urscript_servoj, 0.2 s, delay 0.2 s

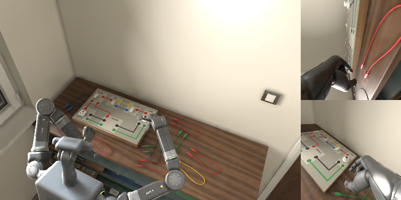R joints 114 45 -81 89 95 -67 33, 597 -144 1014, -7 29 -96, 95 32 2, 18, tips 15 24 125, 15 70 125, 6 44 74, -10 40 66, -22 39 60. L joints 135 26 -123 140 60 -106 86, 423 213 906, 17 72 -67, -98 14 -10, 11, tips 15 -28 125, 15 -65 125, 6 -44 74, -10 -40 66, -22 -39 60. Torso joints 168. Base. Camera -323 -605 2364, 61 30 -74, 46 -89 2
servoj([1.9880, 0.7785, -1.4156, 1.5461, 1.6510, -1.1702, 0.5798]) # right
rq_move(206) # right
set_thumb([0.015, 0.024, 0.125]) # right
set_index([0.015, 0.070, 0.125]) # right
set_middle([0.006, 0.044, 0.074]) # right
set_ring([-0.010, 0.040, 0.066]) # right
set_little([-0.022, 0.039, 0.060]) # right
servoj([2.3600, 0.4555, -2.1470, 2.4407, 1.0507, -1.8455, 1.4973]) # left
rq_move(225) # left
set_thumb([0.015, -0.028, 0.125]) # left
set_index([0.015, -0.065, 0.125]) # left
set_middle([0.006, -0.044, 0.074]) # left
set_ring([-0.010, -0.040, 0.066]) # left
set_little([-0.022, -0.039, 0.060]) # left
set_torso([0.168])
set_base([0.000, 0.000, 0.0000])

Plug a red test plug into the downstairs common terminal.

servoj([1.8684, 0.7276, -1.3367, 1.3646, 1.8092, -1.0698, 0.5473]) # right
rq_move(207) # right
set_thumb([0.015, 0.024, 0.124]) # right
set_ring([-0.010, 0.040, 0.065]) # right
set_little([-0.021, 0.039, 0.060]) # right
servoj([2.3007, 0.3944, -2.1998, 2.4344, 1.0052, -1.8763, 1.5626]) # left
set_index([0.015, -0.065, 0.126]) # left
set_ring([-0.010, -0.040, 0.067]) # left
set_little([-0.021, -0.039, 0.060]) # left
set_base([0.000, 0.000, 0.0002])
